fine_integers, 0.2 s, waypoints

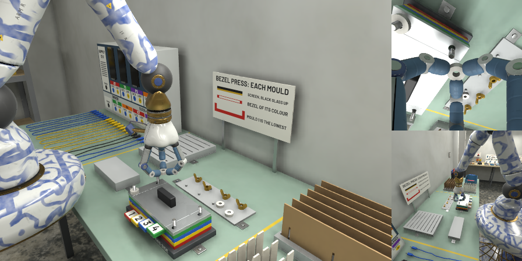R 404 -98 89, 1 0 -100, 100 9 1, 17, tips 0 -18 133, 14 8 132, -14 7 132. Base. Camera 96 -732 473, 51 78 -35, 83 -55 -2
40437,-9811,8890,21133,23189,56,1730,0,-1789,13250,1408,815,13239,-1394,745,13197,0,0,0

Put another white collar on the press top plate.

39853,-9600,8869,21181,23238,4,263,0,-1550,13106,1074,542,12985,-1096,626,13031,-8,-3,0
